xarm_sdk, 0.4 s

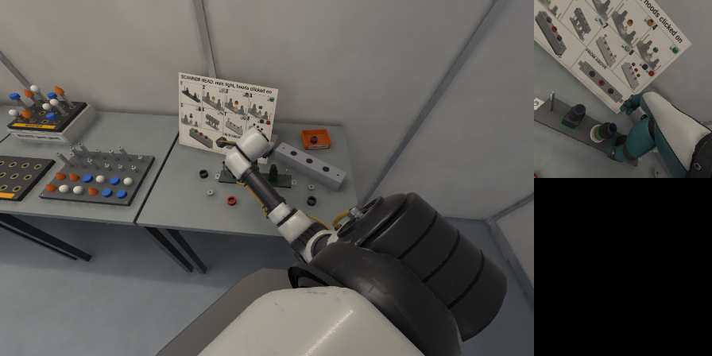R 475 -382 925, 0 -1 -100, 64 -76 0, 72, tips 15 3 125, 24 90 125, 6 90 125, -10 40 66, -21 39 60. Base. Head -41 53. Camera 48 -52 1539, 45 -40 -80, -66 -75 0
arm.set_servo_cartesian([475.1, -382.1, 925.0, 179.8, 0.2, 40.1])
arm.set_gripper_position(639)
arm.move_thumb(15.0, 3.0, 124.6)
arm.move_index(23.6, 89.8, 125.4)
arm.move_middle(6.1, 90.5, 125.4)
arm.move_ring(-9.8, 40.5, 65.6)
arm.move_little(-21.4, 38.7, 59.8)
base.move(0.0, 0.0, 0.0)
head.move(-41.2, 52.8)

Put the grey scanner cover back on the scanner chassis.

arm.set_servo_cartesian([432.8, -455.6, 945.3, 179.8, 0.0, 28.7])
arm.set_gripper_position(644)
arm.move_thumb(15.0, 2.8, 124.6)
arm.move_index(23.5, 89.6, 125.5)
arm.move_middle(6.0, 90.4, 124.9)
arm.move_ring(-9.8, 40.4, 65.6)
arm.move_little(-20.8, 38.7, 59.8)
base.move(-0.1, 0.0, 0.0)
